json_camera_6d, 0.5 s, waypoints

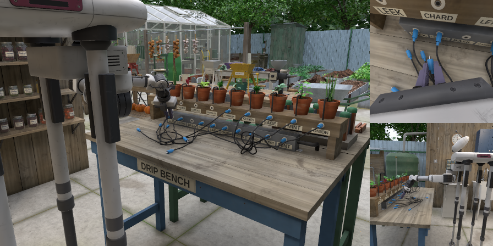R -83 -37 1521, 16 71 69, 95 8 -30, 13. Base. Camera 438, -1 -97 -26
{"arm": {"position": [-0.083, -0.037, 1.521], "rotation": [0.262, -0.705, 0.660, 0.952, 0.076, -0.296], "gripper": 0.013}, "base": [0.000, 0.000, 0.000]}

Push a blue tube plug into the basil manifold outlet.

{"arm": {"position": [-0.010, -0.013, 1.510], "rotation": [0.566, -0.661, 0.493, 0.751, 0.168, -0.638], "gripper": 0.000}, "base": [0.000, 0.000, 0.000]}
